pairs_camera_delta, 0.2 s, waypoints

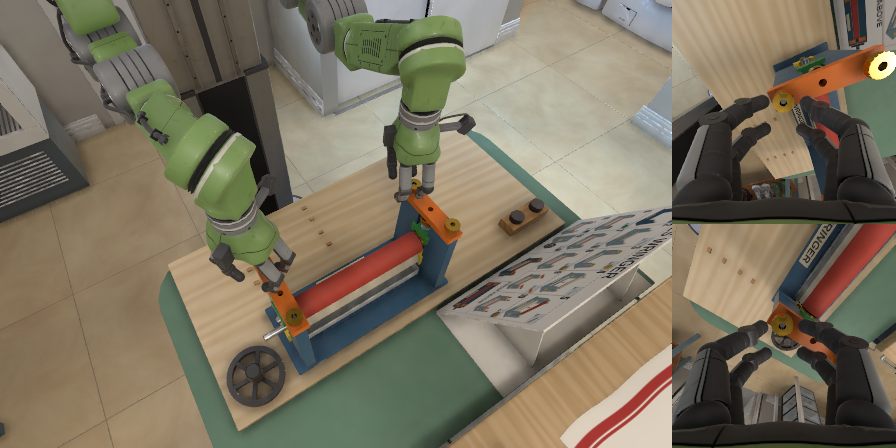R -121 72 628, 3 54 84, 93 30 -23, 33, tips 18 -25 146, 18 24 146, -18 23 146, -18 -24 147. L 124 -74 716, 2 55 84, 13 83 -54, 33, tips 19 25 147, 18 -24 147, -18 -24 146, -18 24 147. Base. Camera 800, -3 -55 -83

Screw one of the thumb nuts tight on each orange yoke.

R: position x=+8 y=+0 z=-1 rotation rx=-1.0 ry=-16.1 rz=-24.1 grip=+1 thumb thumb_x=+0 thumb_y=-1 thumb_z=+0 index index_x=+0 index_y=+1 index_z=+0 middle middle_x=+0 middle_y=+1 middle_z=+0 ring ring_x=+0 ring_y=+0 ring_z=+0 | L: position x=+3 y=+7 z=-4 rotation rx=-0.8 ry=-16.0 rz=-24.6 grip=-1 thumb thumb_x=+0 thumb_y=+0 thumb_z=+0 index index_x=+0 index_y=-1 index_z=+0 middle middle_x=+0 middle_y=+0 middle_z=+0 ring ring_x=+0 ring_y=+1 ring_z=+0 | base forward=+0 left=+0 turn_left=+0.0
